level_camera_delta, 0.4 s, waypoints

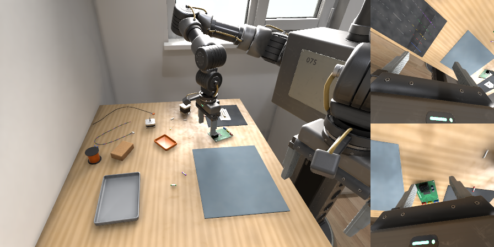R 89 519 722, 2 100 1, -45 0 89, 82. L 220 308 225, 0 100 0, -46 0 89, 110. Base. Camera 1367, 0 57 82, 100 0 0

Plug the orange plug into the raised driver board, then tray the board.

R544513500503503494500 L500500500 B500500500
